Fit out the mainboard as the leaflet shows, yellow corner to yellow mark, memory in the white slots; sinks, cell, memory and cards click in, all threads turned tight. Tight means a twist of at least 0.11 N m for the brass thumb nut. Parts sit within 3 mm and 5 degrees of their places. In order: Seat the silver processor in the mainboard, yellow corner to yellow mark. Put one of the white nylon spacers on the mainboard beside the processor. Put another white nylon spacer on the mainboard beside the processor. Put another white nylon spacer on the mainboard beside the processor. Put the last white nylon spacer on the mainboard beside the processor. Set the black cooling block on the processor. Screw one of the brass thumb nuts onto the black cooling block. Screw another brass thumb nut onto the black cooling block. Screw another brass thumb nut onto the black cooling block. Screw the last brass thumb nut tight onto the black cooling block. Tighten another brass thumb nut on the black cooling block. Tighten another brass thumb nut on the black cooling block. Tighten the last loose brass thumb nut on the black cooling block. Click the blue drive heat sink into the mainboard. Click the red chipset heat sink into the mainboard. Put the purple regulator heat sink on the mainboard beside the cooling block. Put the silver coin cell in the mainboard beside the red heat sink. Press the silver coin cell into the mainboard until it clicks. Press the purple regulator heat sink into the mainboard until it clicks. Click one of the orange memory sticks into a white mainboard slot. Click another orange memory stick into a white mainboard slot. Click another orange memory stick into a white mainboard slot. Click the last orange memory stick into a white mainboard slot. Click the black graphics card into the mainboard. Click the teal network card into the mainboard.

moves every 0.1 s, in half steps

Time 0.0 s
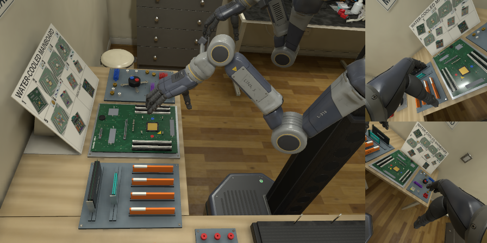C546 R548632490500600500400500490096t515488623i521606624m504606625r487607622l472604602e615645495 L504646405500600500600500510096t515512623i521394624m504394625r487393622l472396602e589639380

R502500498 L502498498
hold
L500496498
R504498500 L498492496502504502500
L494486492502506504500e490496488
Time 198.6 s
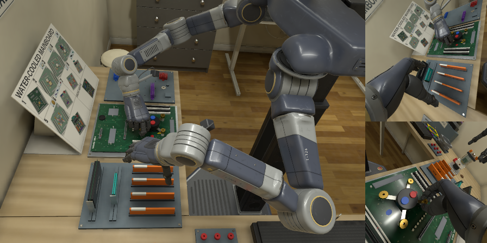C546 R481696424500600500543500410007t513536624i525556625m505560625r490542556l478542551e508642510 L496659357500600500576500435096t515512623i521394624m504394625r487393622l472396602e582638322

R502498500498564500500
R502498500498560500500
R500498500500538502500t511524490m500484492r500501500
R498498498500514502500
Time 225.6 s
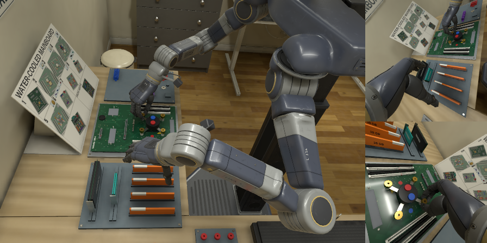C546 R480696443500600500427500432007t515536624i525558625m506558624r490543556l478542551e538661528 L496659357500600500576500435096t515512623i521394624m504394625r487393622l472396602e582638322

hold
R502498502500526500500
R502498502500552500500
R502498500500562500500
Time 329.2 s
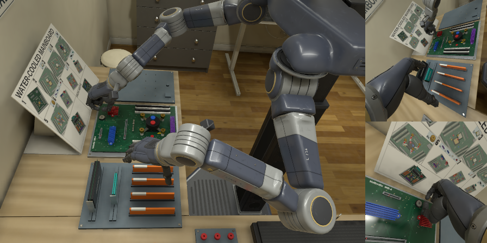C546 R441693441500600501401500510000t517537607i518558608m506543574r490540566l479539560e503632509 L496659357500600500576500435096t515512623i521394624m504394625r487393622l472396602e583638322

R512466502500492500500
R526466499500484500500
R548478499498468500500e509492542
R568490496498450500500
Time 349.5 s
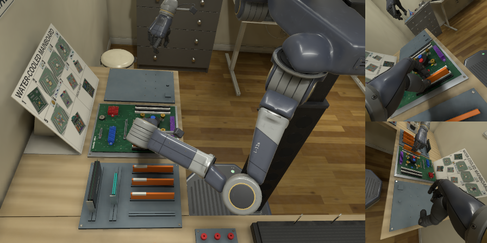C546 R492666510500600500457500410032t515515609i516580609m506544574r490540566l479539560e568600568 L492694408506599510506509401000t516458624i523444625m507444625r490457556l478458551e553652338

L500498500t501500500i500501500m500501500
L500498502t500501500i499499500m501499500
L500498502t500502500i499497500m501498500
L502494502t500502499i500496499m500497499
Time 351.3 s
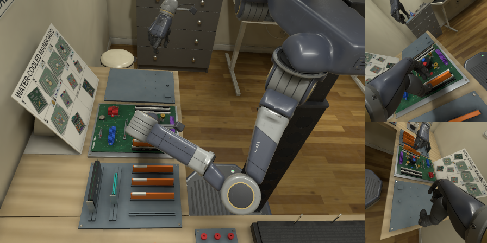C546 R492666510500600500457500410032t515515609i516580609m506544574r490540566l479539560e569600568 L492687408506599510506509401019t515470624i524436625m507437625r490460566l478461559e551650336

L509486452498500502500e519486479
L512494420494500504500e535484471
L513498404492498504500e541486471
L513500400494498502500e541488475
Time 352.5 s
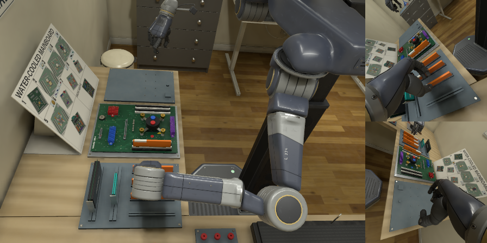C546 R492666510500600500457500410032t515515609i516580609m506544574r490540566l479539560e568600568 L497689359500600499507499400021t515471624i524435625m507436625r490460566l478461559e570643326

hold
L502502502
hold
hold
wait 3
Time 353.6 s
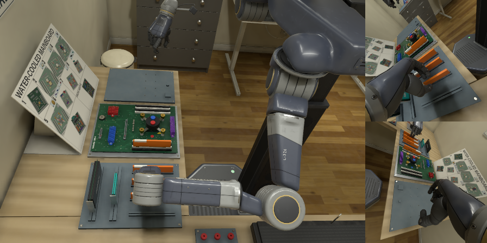C546 R492666510500600500457500410032t515515609i516580609m506544574r490540566l479539560e568600568 L497695359500600498508498400021t515471624i524435625m507436625r490460566l478461559e571646327

L502512500
hold
hold
Lt500495500i500503500m500505500
Lt500494500i500504500
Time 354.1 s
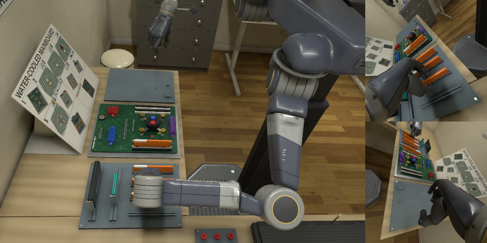C546 R492666510500600500457500410032t515515609i516580609m506544574r490540566l479539560e568600568 L497697359500600498508498400019t515470625i524436625m507437625r490460566l478461559e571646328

L500500500t500494500m500505500
Lt500495500i500504500m500506500
Lt500495500i500504501m500505500
Lt500495500i500504501m500506500
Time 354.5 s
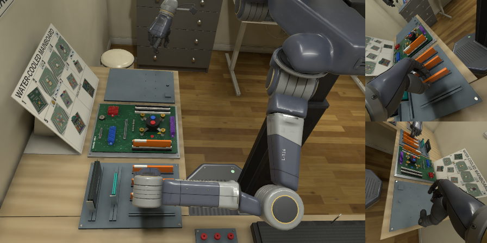C546 R492666510500600500457500410032t515515609i516580609m506544574r490540566l479539560e568600568 L497697359500600498508498400006t515463625i524441626m507443626r490460566l478461559e571646328

Lt500499500i499506500m500501499
Lt500500499i499507499
Lt501492498i499503499m499505498
Lt502483495i499506497m499509497r500499498l501499498
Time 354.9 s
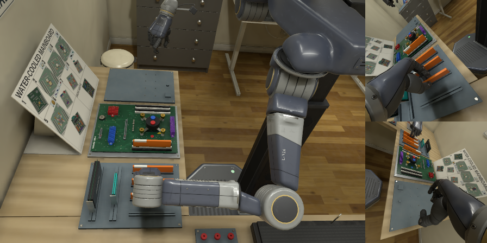C546 R492666510500600500457500410032t515515609i516580609m506544574r490540566l479539560e568600568 L497697359500600498508498400004t515463625i524445626m507444626r490460566l478461559e571646328

Lt502476491i498509496m499512495r500500497
Lt502476490i498511495m499512494l501499497
Lr500500497
Lt502478491r500500497l500500498
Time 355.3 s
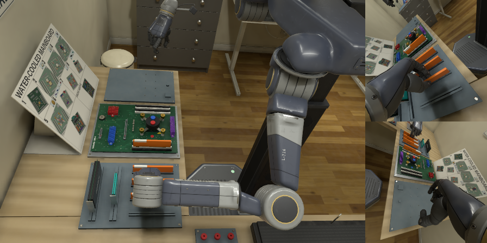C546 R492666510500600500457500410032t515515609i516580609m506544574r490540566l479539560e568600568 L497697359500600498508498400001t515461625i525445625m507445626r490460562l479460556e571646328

Lr500500497l500500498
hold
Lr500500497l500499498
L502498500t503472487i496513494m498515492l500499498
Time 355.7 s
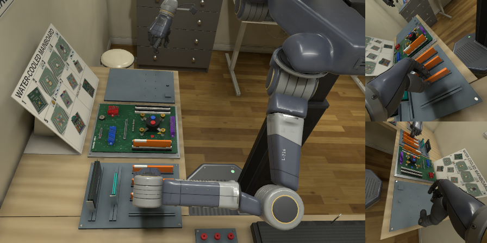C546 R492666510500600500457500410032t515515609i516580609m506544574r490540566l479539560e568600568 L497697359500600498508498400001t515461625i525445625m507445626r491460558l479460553e571647328

L502492500t506457473i494521489m497523486r499499499
L502482498t510448460i493527484m498528480r499499499l500499499
L502468498i493528484m499529480l500499499
L502454500r500499499e496480486
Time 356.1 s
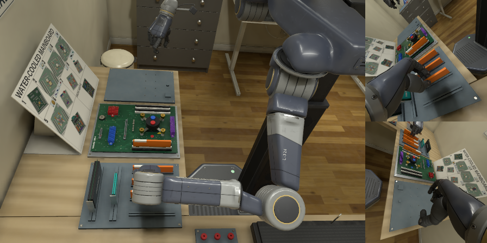C546 R492666510500600500457500410032t515515609i516580609m506544574r490540566l479539560e568600568 L497692359500600498508498400000t515459624i524445625m506445626r490459557l478458552e571645327

L502448502e496476484
L502446502r500499499
L500452516
L499464536502500500500
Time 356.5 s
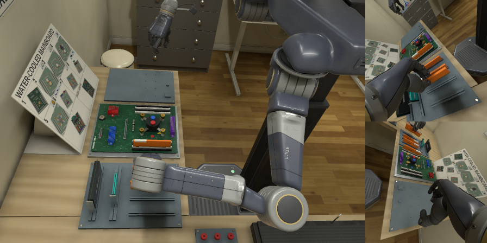C546 R492666510500600500457500410032t515515609i516580609m506544574r490540566l479539560e568600568 L497682361500600498508498400000t515459624i524445625m506445626r490458556l478458551e570641324

L496480566
L493492590502500500500e470510511
L491498600504500500500e464510513
L491500602e460512517
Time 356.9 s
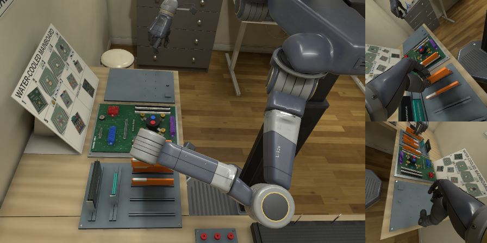C546 R492666510500600500457500410032t515515609i516580609m506544574r490540566l479539560e568600568 L494680381501600500508500400000t515459624i524445625m506445626r490458556l478458551e564643326

L493500602504500502500e457514521
L493500600e453512523
L491498600504500502500e449510526
L491500598e447508530
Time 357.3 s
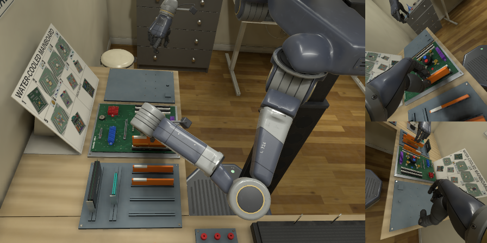C546 R492666510500600500457500410032t515515609i516580609m506544574r490540566l479539560e568600568 L492680404500600502508502400000t515459624i524445625m506445626r490458556l478458551e553645331

L494506582e457508529
L498512560502500500500e471510525
L499520532e488512516
L500528508e504514508
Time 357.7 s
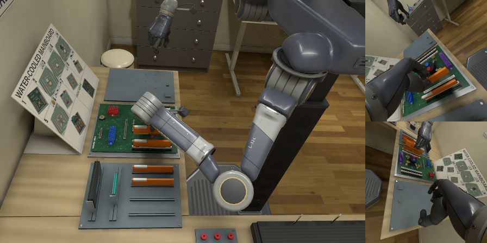C546 R492666511500600500457500410032t515515609i516580609m506544574r490540566l479539560e568600568 L491684415500600503508503400000t515459624i524445625m506445626r490458556l478458551e546647337

L502532498502500502500e512514506
L502532496e512514506
L502526498e508510504
L502518500
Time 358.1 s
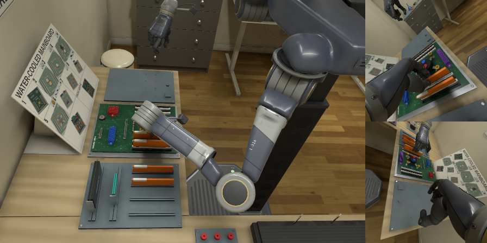C546 R492666510500600500457500410032t515515609i516580609m506544574r490540566l479539560e569600568 L491690415500600504508504400000t515459624i524445625m506445626r490458556l478458551e548650338

L502510498
L502502498t509450462r500499499
hold
hold
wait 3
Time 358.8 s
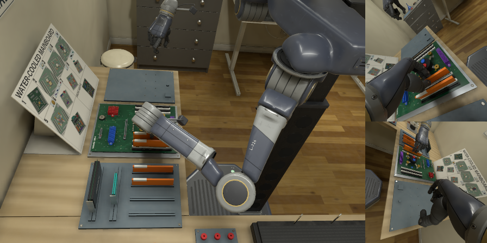C546 R492666510500600500457500410032t515515609i516580609m506544574r490540566l479539560e569600568 L491691415500600504508504400000t515459624i524445625m506445626r490457556l478458551e549650338

L504500498500500502500
L504502498502500502500
L502504498502500502500
L502504498
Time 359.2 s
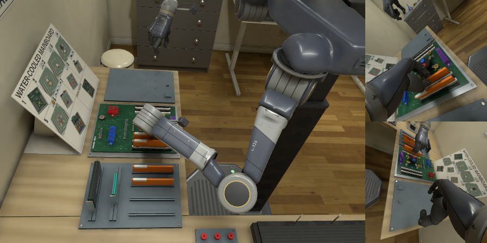C546 R492666510500600500457500410032t515515609i516580609m506544574r490540566l479539560e569600568 L491692414499600504508505400000t515459624i524445625m506445626r490457556l478458551e550651338

L502504498
L502504500
L502504500
L502506498
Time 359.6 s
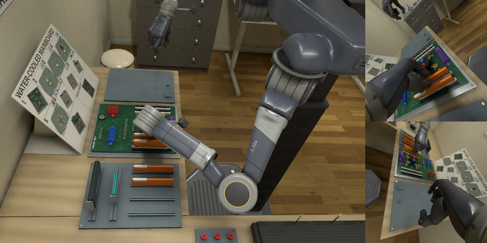C546 R492666510500600500457500410032t515515609i516580609m506544574r490540566l479539560e569600568 L491693415498600505508505400000t515459624i524445625m506445626r490457556l478458551e550652338

L502504498
hold
hold
L502508498
L502514498
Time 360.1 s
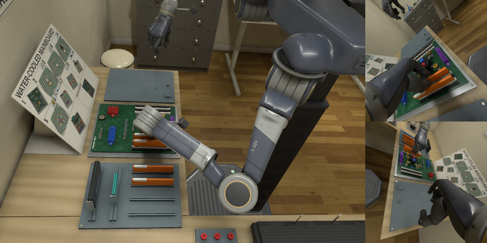C546 R492666510500600500457500410032t515515609i516580609m506544574r490540566l479539560e568600568 L491693415498600505508505400000t515459624i524445625m506445626r490457556l478458551e551652338

L502518496
L502522496500500498500
L500524496
L500522496
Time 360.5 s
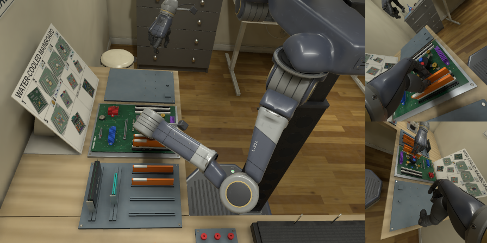C546 R492666511500600500457500410032t515515609i516580609m506544574r490540566l479539560e568600568 L491695415499600506508506400000t515459624i524445625m506445626r490457556l478458551e551653339

L502524496498502498500t510449460
hold
hold
L502516496500500498500
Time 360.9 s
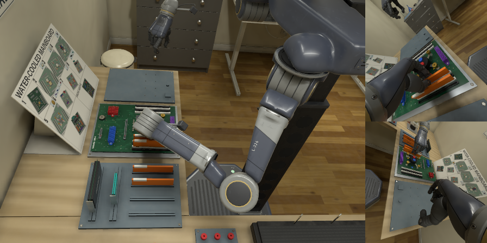C546 R492666510500600500457500410032t515515609i516580609m506544574r490540566l479539560e568600568 L491695415499600506507506400000t515459624i524445625m506445626r490457556l478458551e551653339

L502512496502500500500
L502506498
L502500498502500500500
L502498498
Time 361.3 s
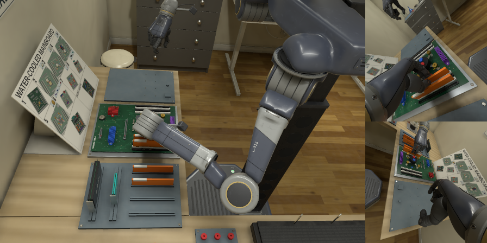C546 R492666510500600500457500410032t515515609i516580609m506544574r490540566l479539560e568600568 L491694414499600507507507401000t515459624i524445625m506445626r490457556l478458551e552653339

hold
hold
hold
hold
L502498500t504470485i496515493m499516491
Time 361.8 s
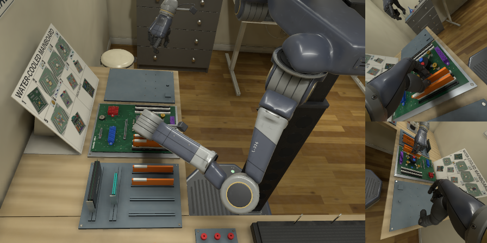C546 R492666510500600500457500410032t515515609i516580609m506544574r490540566l479539560e569600568 L491694414499600508507508401000t515459624i524445625m506445626r490457556l478458551e552653339

Lt500501500i500501500m500501500
L500496502t501501500i500499500m502499500
L500496502t501502499i501497500m504497500
L502494502t500502499i500496499m501496499
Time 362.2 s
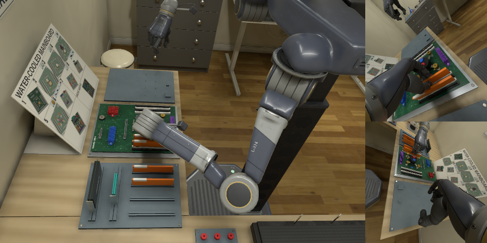C546 R492666510500600500457500410032t515515609i516580609m506544574r490540566l479539560e568600568 L491694415499600508507508401006t515463624i524442626m506442626r490457556l478458551e552653339

L502490500t500506499i500494499m501494499r500501502l500501501
L502486500t500506500i500497500m501497500r500503503l500500503
L504482500t500503501i500500501r500502506l500501504
L502478500m500501500r500501504
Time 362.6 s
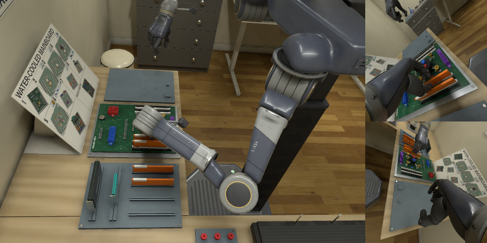C546 R492666510500600500457500410032t515515609i516580609m506544574r490540566l479539560e569600568 L491691415499600508507508401015t515468624i524439626m507438626r490460560l478459555e551652339

L502478498l501503504e492488492
Lt500499500r500500502l501502503
L502496500r500500502l501501503
Lr500500502
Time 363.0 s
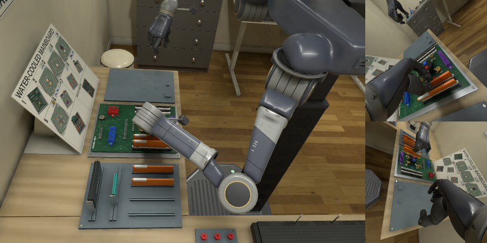C546 R492666510500600500457500410032t515515609i516580609m506544574r490540566l479539560e569600568 L491688415499600508507508401013t515467624i524440626m507439626r490460563l479461558e550651338

Lr500500502
L502500498r500500502l500500501
Lr500500502
L502498498t500503500i500496500m500497500
L502490496
L504484488t500503500
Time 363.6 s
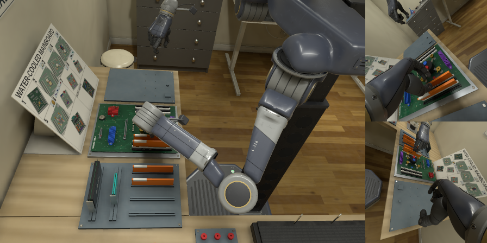C546 R492666510500600500457500410032t515515609i516580609m506544574r490540566l479539560e569600568 L491687415499600508507508401019t515470624i524436626m507436626r490460566l479461560e550650337

L507488458498500500500
L510494428496500500500
L511496414494500498500e537484471
L511498410494500498500e535482471
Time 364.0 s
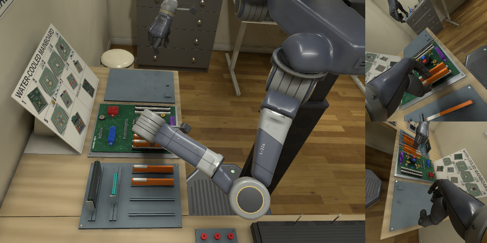C546 R492666510500600500457500410032t515515609i516580609m506544574r490540566l479539560e569600568 L493686402499600505508505400020t515471624i524436626m507436626r490460566l479461560e556649333

L511500408494500498500e535484475
L511500410494500498500e533486479
L509500412494500500500e529484481
L510502418494500500500e526484483
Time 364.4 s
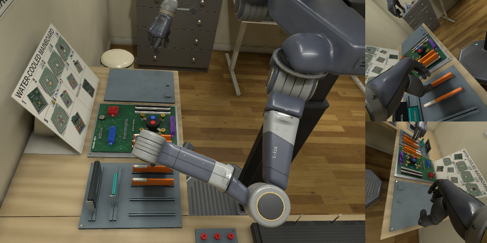C546 R492666510500600500457500410032t515515609i516580609m506544574r490540566l479539560e568600568 L495686381500600501508501400020t515471624i524436626m507436626r490460566l479461560e564645328

L508510436
L507518460496500498500
L503522482
L502518496
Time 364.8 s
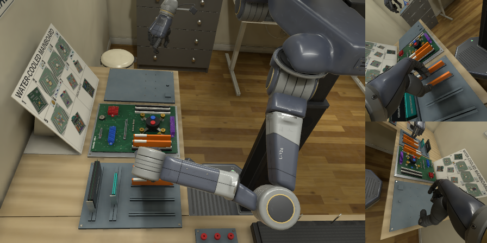C546 R492666510500600500457500410032t515515609i516580609m506544574r490540566l479539560e568600568 L496689371500600498508498400020t515471624i524436626m507436626r490460566l479461560e568645327

L502510500
hold
hold
hold
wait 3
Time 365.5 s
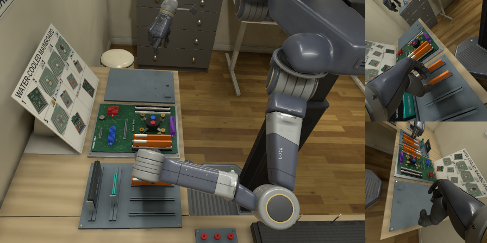C546 R492666510500600500457500410032t515515609i516580609m506544574r490540566l479539560e568600568 L496691371500600498508498400020t515471624i524436626m507436626r490460566l479461560e568645327

L502514500
L500530500502500502500
L500530500
L502524500500500500500
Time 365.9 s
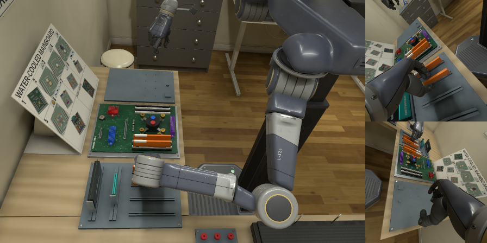C546 R492666510500600500457500410032t515515609i516580609m506544574r490540566l479539560e568600568 L496696371500600499508499400020t515471624i524436626m507436626r490460566l479461560e568647329

hold
L502504500
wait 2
Lt500495500i500506500m500505500
Li500507500m500506500
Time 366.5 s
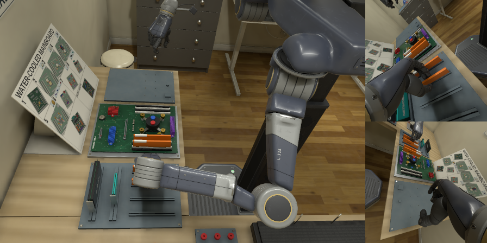C546 R492666510500600500457500410032t515515609i516580609m506544574r490540566l479539560e568600568 L496697371500600499508499400018t515470624i524437626m507437626r490460566l479461560e569648329

Lt500495500i500507500m500506500
Lt500495500i499507499m500506499
Lt500496500i500507499m500506499
Lt500496500i500502499m500506500
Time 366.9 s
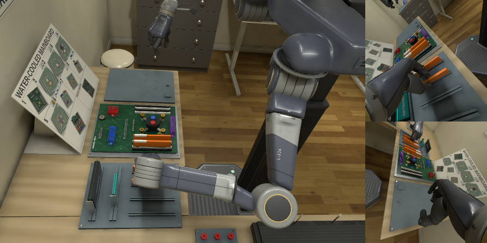C546 R492666510500600500457500410032t515515609i516580609m506544574r490540566l479539560e568600568 L496697372500600499508499400004t515464625i525445626m507445626r490460566l479461560e568648329

Lt500497499i499503499m499502499
Lt501488496i498506498m499504497r500500498l500499498
Lt502481492i497510496m499508495r500500497l501500497
Lt502480491i497512495m499510494r500500497l501500497
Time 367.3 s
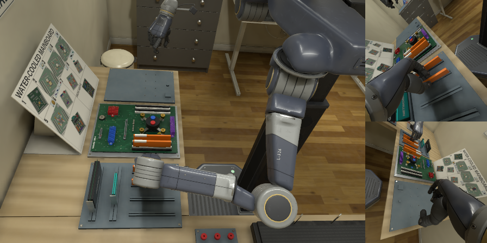C546 R492666510500600500457500410032t515515609i516580609m506544574r490540566l479539560e568600568 L496697372500600499508499400002t515462624i523445626m506445625r490460564l479461557e568648329

Lt502480492m499511495r500500497l501499497
L502496500t503475489i497515494m499513493r500500497l501500498
L502490498t506460476i495523488m499521487r500500497l500500498
L502482498t509450463i493529483m498526482r500500497l500500498
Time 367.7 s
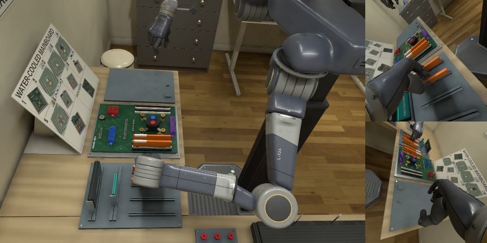C546 R492666510500600500457500410032t515515609i516580609m506544574r490540566l479539560e568600568 L496696372500600499508499400000t515461624i523446625m506446625r490460560l479461554e568648329

L502468498l500500498e496484488
L502454498r500499498l500499498e494478484
L502446500e492478486
L502444506r499499498l500499499e490480488
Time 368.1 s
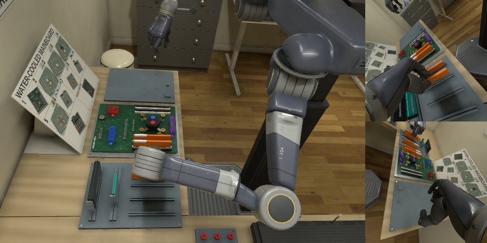C546 R492666510500600500457500410032t515515609i516580609m506544574r490540566l479539560e568600568 L496686371500600499508499400000t515461623i524446625m506446625r491459558l479460552e568644327

L501454522
L497466542
L494482570502500500500r500498499l500499499
L493494594e458508515
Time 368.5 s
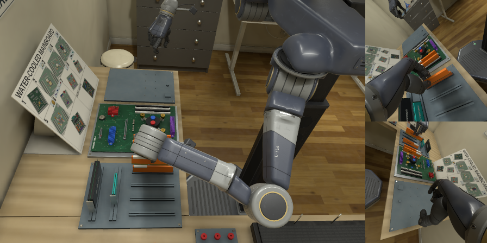C546 R492666510500600500457500410032t515515609i516580609m506544574r490540566l479539560e568600568 L495680383500600499508499400000t515460623i524446625m506446625r490458556l478459551e563643327

L493498604502500500500e451508519
L493498604e447508524
L493500602502500502500e445508528
L493500602504500502500e443506532
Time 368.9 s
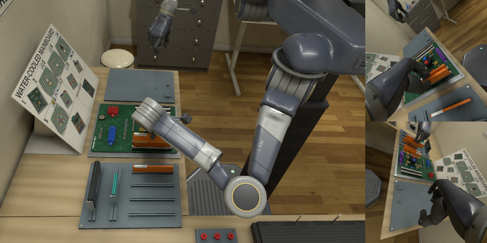C546 R492666510500600500457500410032t515515609i516580609m506544574r490540566l479539560e568600568 L493680406500600500507500400000t515460623i524446625m506446625r490457556l478458551e551644332

L493500602
L493498602
L493498602502500500500
L493500602504500500500e438496552
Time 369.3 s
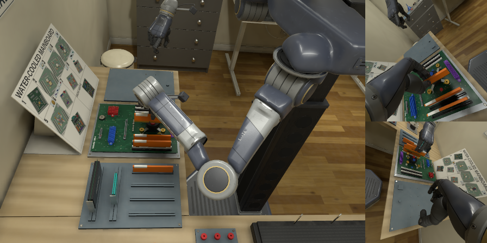C546 R492666510500600500457500410032t515515609i516580609m506544574r490540566l479539560e568600568 L491680430501600502507501400000t515460623i524446625m506446625r490457556l478458551e537645341

L491498602e440494556
L493498598e444494560
L494504584502500502500e456496555
L494510566e469500545
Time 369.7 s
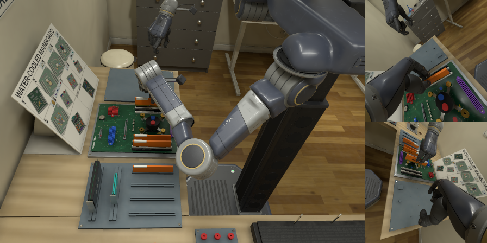C546 R492666511500600500457500410032t515515609i516580609m506544574r490540566l479539560e569600568 L489681450500600502507502400000t515460623i524446625m506446625r490457556l478458551e524643354

L497520534e489506526
L500530508e506512508
L502534498i492530482e512516500
L504532496e512516500
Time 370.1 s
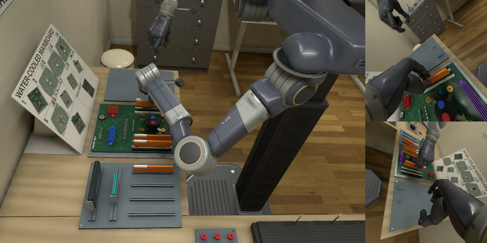C546 R492666510500600500457500410032t515515609i516580609m506544574r490540566l479539560e569600568 L488688453500600503507503400000t515461623i524447625m506446625r490457556l478458551e524645358

L504526498502500502500e510512500
L502518500
L500508498
hold
